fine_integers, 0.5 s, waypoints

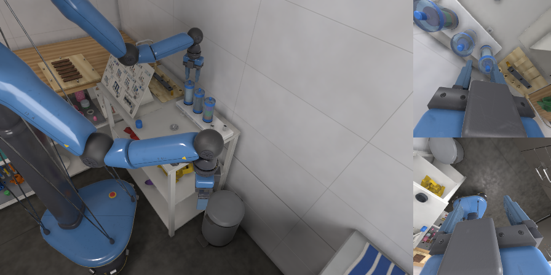R 591 -300 267, 0 0 -100, 0 -100 0, 94. L 564 417 217, 0 -2 -100, -93 37 -1, 44. Base. Camera 523 -698 931, 10 69 -72, 99 -4 11
59085,-29952,26683,-31414,0,6,9400,56406,41670,21717,17602,-25887,284,4426,0,0,0

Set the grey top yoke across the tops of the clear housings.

59111,-29993,26649,-31417,1,4,9400,45212,55401,20654,24348,-19392,652,4426,11,-20,-2
